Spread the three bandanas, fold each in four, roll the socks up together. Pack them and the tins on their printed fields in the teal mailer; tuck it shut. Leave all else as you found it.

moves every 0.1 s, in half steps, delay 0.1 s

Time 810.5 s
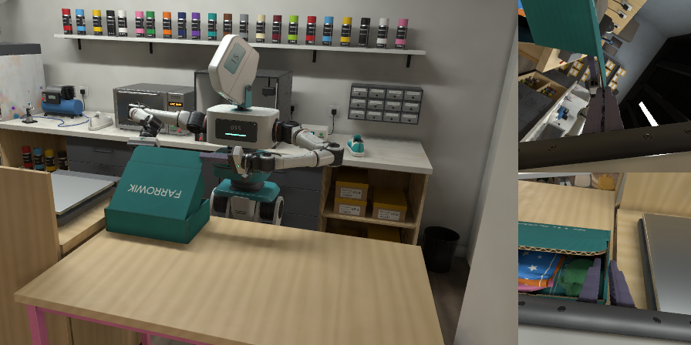C518 R376641659481564426404503527016e353601775 L449617649403500525483424437002e583615663

R489480521504494505500
R477482520504494505500
R469484519503492508504
R467486516503490508500
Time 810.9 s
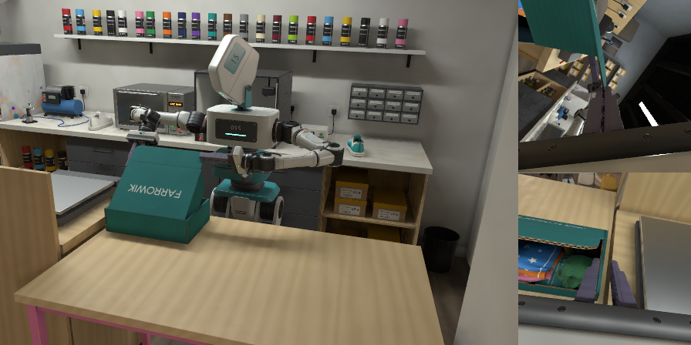C518 R374637664482565426403498522020e353604781 L449617649403500525483424437002e583615663

R469488512505492506500
R473492508504494505500
R481496505502496503500
R490496503
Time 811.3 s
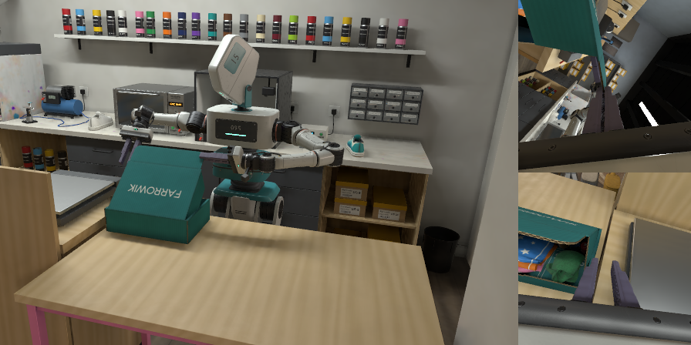C518 R367634667484566427402493516024e354608785 L449617649403500525483424437002e583615663

hold
hold
hold
R499496498501498502500 L500502500496500501500
R497490500502494503503 L500506500491498502500
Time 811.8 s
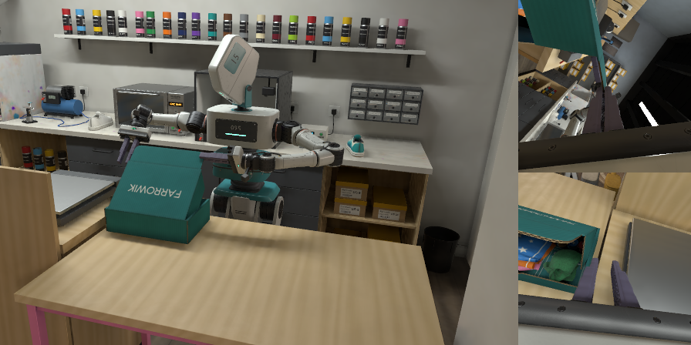C518 R366633668484566427401492515024e354609786 L449617649403500525483424437002e583615663

R494482502503490508500 L501508502487498503500
R492476503504488509506 L500510503482498503500
R491470502506486511500 L501514504476498505500
R491466502507484512503 L501516504473498508500
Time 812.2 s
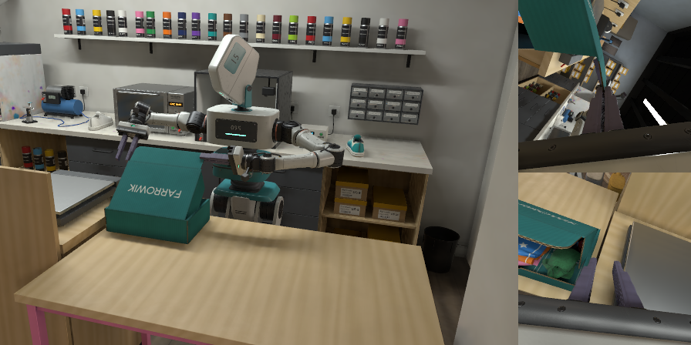C518 R365630668485568428401487508030e354608785 L449618650403500525485418445002e583617664

R494468502507484512500 L502516503473498508500
R497470502507484512504 L502516503472500506500
R500470503507482512500 L501516504472498506500
R502472503510482513503 L501516504470498507500
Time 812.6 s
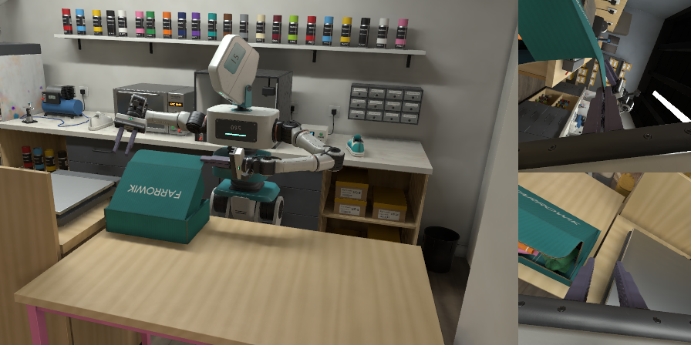C518 R363622669488570430403478495037e354605783 L449622652403500525490408461002e584621665

R505474504508482514500 L502516506470498507500
R508476504508482514504 L502516506470500507500
R509480506508482514500 L502518506470500507500
R512482503508482514504 L502516506470500507500
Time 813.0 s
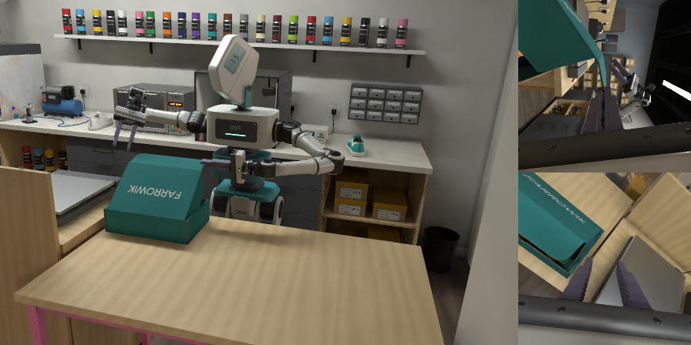C518 R364617670490573433407469480044e353601780 L450626653403500525495402481002e584624666

R517486499508482514500 L501518504472500506500
R520488497510482513504 L501518504473500508500
R525492496508480514500 L501520504470500507500
R529496495508480514504 L500520503470500507500
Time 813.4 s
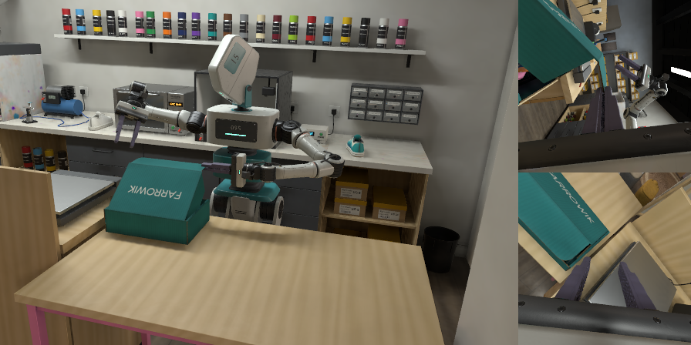C518 R368613670491577436415461465053e353596776 L450630654403500525500400501002e584629667

R529498495507482512500 L500520503470500507500
R529498495507482512503e505472484 L500520503470500507500
R531500494509482511500 L500518503470500507500
R531502494507484512504 L500520503472500509500
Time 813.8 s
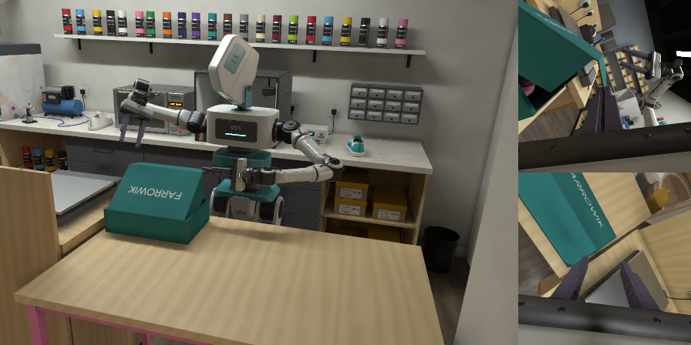C518 R374613669492580440425456451060e354591772 L450634654403500525505402522002e584633669

R531508494507484512500 L500520500473500508500
R532510493506484511503 L499518498472500506500
R532510493507484510500 L499518498470500507500
R532510493507484510503 L500520500470500507500
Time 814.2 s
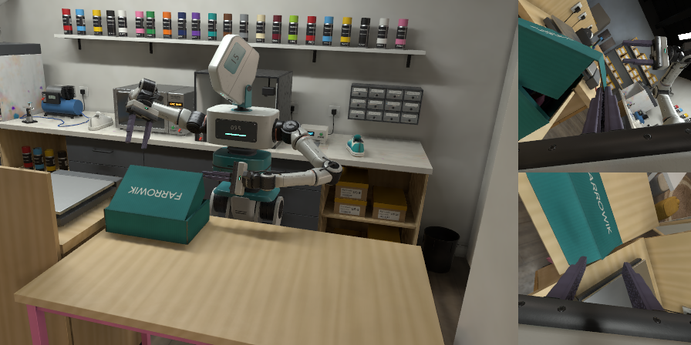C518 R381614667492582443436452439067e355586768 L450638654403500524510409540002e584637670

R531510491506486511500 L500520500472500506500e498512504
R531512491506486511503 L499520498472500506500e495512504
R532516493506486511500 L499520496470500507500e494516505
R531518494507486510500 L499518496470500507500
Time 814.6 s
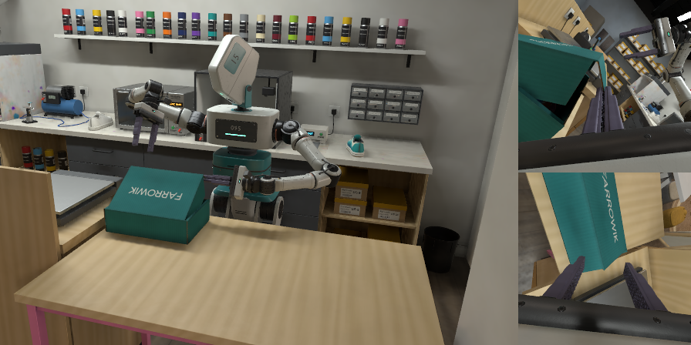C518 R388616665492584447448451430073e356582762 L450643654403500524514420558002e583641671

R529518495506486508500 L499518496470500507500
R528518494504488509504e510482480 L499518496470500507500
R528520494504488509500e511480479 L499518496472500506500
R528520494506488508500 L498516494472500506500
